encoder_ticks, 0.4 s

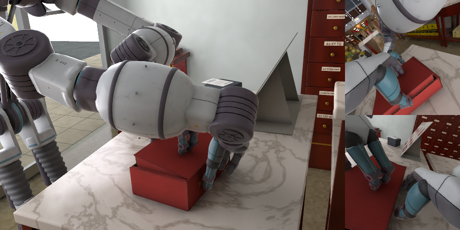R joints 78 13 -63 30 100 -86 -69, 807 -95 43, -32 1 -95, 9 100 -2, 70, tips 21 13 154, 30 103 155, 6 103 154. L joints 69 23 -75 103 24 -78 64, 685 -102 104, 9 -2 -100, -97 21 -10, 81, tips 22 -1 153, 29 -102 154, 6 -103 154. Torso joints 551. Base. Camera 1079 -775 482, -46 81 -36, 88 48 -6
2935,2198,1329,2392,3191,1070,1263,70,21,13,154,30,103,155,6,103,154,2832,2307,1194,3222,2322,1165,2775,81,22,-1,153,29,-102,154,6,-103,154,551,0,0,2048

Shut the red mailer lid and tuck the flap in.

2935,2202,1329,2403,3191,1071,1268,55,21,21,154,30,94,155,6,94,154,2838,2338,1192,3298,2323,1135,2793,83,21,-4,154,30,-111,154,6,-112,154,551,0,0,2048
